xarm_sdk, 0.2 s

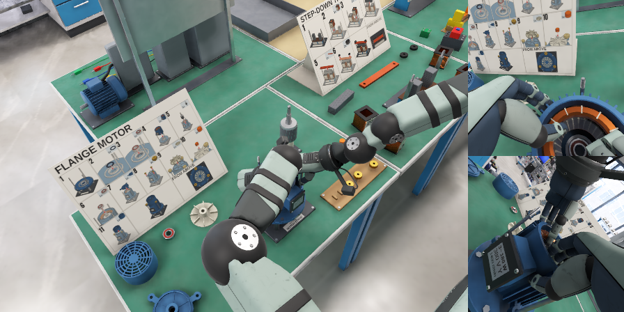R 531 -104 145, 24 17 -96, 73 61 29, 17, tips 14 27 103, 19 57 105, 3 57 105, -11 65 102. L 593 -41 152, 14 -50 -86, -77 -59 22, 23, tips 14 -20 104, 16 -55 105, 4 -55 105, -10 -50 101. Base. Camera 179 297 902, 53 -35 -77, -64 -76 -10
right.set_servo_cartesian([531.3, -103.8, 144.9, 162.9, 1.2, 129.5])
right.set_gripper_position(182)
right.move_thumb(14.3, 27.0, 103.3)
right.move_index(18.7, 57.0, 105.0)
right.move_middle(3.0, 56.7, 105.0)
right.move_ring(-10.6, 64.6, 102.1)
left.set_servo_cartesian([592.5, -41.4, 151.7, 165.7, -27.9, -45.7])
left.set_gripper_position(241)
left.move_thumb(14.2, -19.9, 104.2)
left.move_index(16.5, -55.4, 104.7)
left.move_middle(4.1, -55.5, 104.9)
left.move_ring(-10.3, -49.8, 101.3)
base.move(0.0, 0.0, 0.0)

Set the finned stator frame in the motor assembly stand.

right.set_servo_cartesian([531.8, -105.5, 150.0, 162.3, 1.4, 129.5])
right.set_gripper_position(24)
right.move_thumb(11.5, 54.7, 90.0)
right.move_index(17.8, 38.7, 98.1)
right.move_middle(3.5, 45.0, 99.8)
right.move_ring(-10.5, 61.2, 101.0)
left.set_servo_cartesian([593.1, -41.0, 160.4, 165.1, -28.3, -45.9])
left.set_gripper_position(83)
left.move_thumb(13.0, -53.1, 89.7)
left.move_index(16.8, -37.3, 97.7)
left.move_middle(4.0, -43.8, 100.2)
left.move_ring(-9.8, -46.0, 99.9)
base.move(0.0, 0.1, 0.0)
